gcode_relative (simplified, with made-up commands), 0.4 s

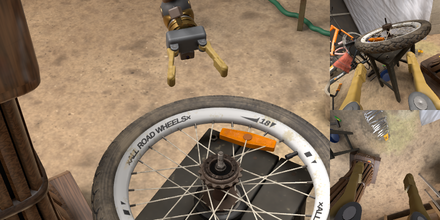R 475 -239 823, 0 0 -100, 0 -100 0, 100. L 48 497 568, 94 -29 -17, -29 -96 0, 100. Camera 826 40 1318, -66 32 -69, 48 87 -6

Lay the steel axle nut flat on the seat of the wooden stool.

M2
